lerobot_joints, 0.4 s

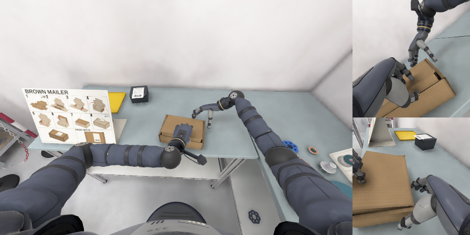R joints 45 25 -33 65 83 -80 -26, 575 -128 916, -40 30 -87, 61 79 0, 90, tips 15 -6 125, 23 97 126, 4 100 125, -13 101 121, -28 100 104. L joints 48 23 -87 121 -13 -79 81, 460 -54 950, 42 -20 -89, -85 25 -46, 15, tips 15 -24 122, 17 -64 123, 6 -44 71, -10 -40 63, -21 -39 57. Torso joints 759. Base. Head 1 49. Camera 128 2 1467, 65 2 -76, 2 -100 0
{"right_j1.pos": 45.1, "right_j2.pos": 24.7, "right_j3.pos": -33.5, "right_j4.pos": 65.4, "right_j5.pos": 83.0, "right_j6.pos": -80.4, "right_j7.pos": -26.4, "right_grip.pos": 94, "right_thumb_x.pos": 15.1, "right_thumb_y.pos": -6.4, "right_thumb_z.pos": 124.7, "right_index_x.pos": 22.7, "right_index_y.pos": 96.7, "right_index_z.pos": 126.0, "right_middle_x.pos": 4.1, "right_middle_y.pos": 100.1, "right_middle_z.pos": 125.4, "right_ring_x.pos": -12.7, "right_ring_y.pos": 101.0, "right_ring_z.pos": 121.4, "right_little_x.pos": -27.7, "right_little_y.pos": 100.2, "right_little_z.pos": 104.4, "left_j1.pos": 47.9, "left_j2.pos": 22.9, "left_j3.pos": -87.5, "left_j4.pos": 120.5, "left_j5.pos": -13.0, "left_j6.pos": -78.9, "left_j7.pos": 81.3, "left_grip.pos": 15, "left_thumb_x.pos": 15.4, "left_thumb_y.pos": -24.3, "left_thumb_z.pos": 122.4, "left_index_x.pos": 16.8, "left_index_y.pos": -64.4, "left_index_z.pos": 122.7, "left_middle_x.pos": 6.4, "left_middle_y.pos": -43.6, "left_middle_z.pos": 70.9, "left_ring_x.pos": -9.7, "left_ring_y.pos": -39.9, "left_ring_z.pos": 63.3, "left_little_x.pos": -21.3, "left_little_y.pos": -38.8, "left_little_z.pos": 56.5, "t1.pos": 758.6, "forward.pos": 0.0, "left.pos": 0.0, "turn_left.pos": 0.0, "pan.pos": 1.4, "tilt.pos": 49.1}

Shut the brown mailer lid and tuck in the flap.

{"right_j1.pos": 45.1, "right_j2.pos": 24.6, "right_j3.pos": -33.5, "right_j4.pos": 65.1, "right_j5.pos": 83.1, "right_j6.pos": -80.4, "right_j7.pos": -26.8, "right_grip.pos": 94, "right_thumb_x.pos": 15.1, "right_thumb_y.pos": -6.9, "right_thumb_z.pos": 124.4, "right_index_x.pos": 21.9, "right_index_y.pos": 98.8, "right_index_z.pos": 126.6, "right_middle_x.pos": 4.2, "right_middle_y.pos": 100.2, "right_middle_z.pos": 125.4, "right_ring_x.pos": -12.7, "right_ring_y.pos": 101.1, "right_ring_z.pos": 121.3, "right_little_x.pos": -27.7, "right_little_y.pos": 100.6, "right_little_z.pos": 104.9, "left_j1.pos": 50.9, "left_j2.pos": 20.5, "left_j3.pos": -82.4, "left_j4.pos": 117.2, "left_j5.pos": 8.5, "left_j6.pos": -82.1, "left_j7.pos": 75.1, "left_grip.pos": 11, "left_thumb_x.pos": 16.6, "left_thumb_y.pos": -28.1, "left_thumb_z.pos": 121.5, "left_index_x.pos": 16.8, "left_index_y.pos": -62.8, "left_index_z.pos": 121.9, "left_middle_x.pos": 6.4, "left_middle_y.pos": -43.6, "left_middle_z.pos": 71.0, "left_ring_x.pos": -9.8, "left_ring_y.pos": -40.0, "left_ring_z.pos": 63.5, "left_little_x.pos": -20.9, "left_little_y.pos": -38.4, "left_little_z.pos": 56.3, "t1.pos": 759.5, "forward.pos": 0.1, "left.pos": 0.0, "turn_left.pos": 0.0, "pan.pos": 1.4, "tilt.pos": 49.1}
